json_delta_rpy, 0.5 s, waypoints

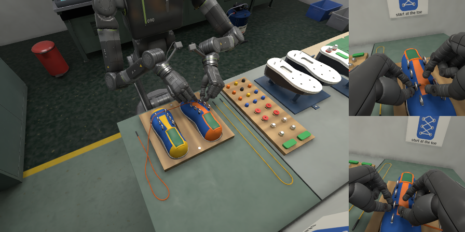R 533 -53 100, 38 48 -79, 92 -19 33, 4, tips 15 33 124, 16 60 125, 6 44 72, -10 41 65, -21 39 59. L 544 -14 79, 26 -55 -79, -96 -9 -25, 0, tips 15 -39 125, 16 -55 126, 7 -45 66, -10 -41 59, -22 -41 53. Base. Camera 927 -317 604, -56 24 -80, 45 89 -4

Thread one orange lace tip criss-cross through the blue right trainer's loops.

{"right": {"position": {"x": 5.2, "y": 18.1, "z": 32.4}, "rotation": {"roll": -12.9, "pitch": 12.2, "yaw": -2.5}, "thumb": {"thumb_x": 0.1, "thumb_y": -0.3, "thumb_z": 0.0}, "index": {"index_x": 0.0, "index_y": 0.3, "index_z": 0.0}, "middle": {"middle_x": 0.0, "middle_y": -0.9, "middle_z": 2.0}, "ring": {"ring_x": 0.0, "ring_y": -1.0, "ring_z": 1.6}, "little": {"little_x": 0.8, "little_y": -0.1, "little_z": -0.1}}, "left": {"position": {"x": -1.7, "y": 21.8, "z": 5.8}, "rotation": {"roll": 8.5, "pitch": -8.1, "yaw": 6.5}, "thumb": {"thumb_x": 1.1, "thumb_y": -7.3, "thumb_z": -2.1}, "index": {"index_x": 1.1, "index_y": 6.9, "index_z": -2.2}, "middle": {"middle_x": 0.0, "middle_y": 0.0, "middle_z": -0.2}, "ring": {"ring_x": -0.1, "ring_y": -0.2, "ring_z": -0.3}, "little": {"little_x": 0.7, "little_y": 0.4, "little_z": 0.2}}}
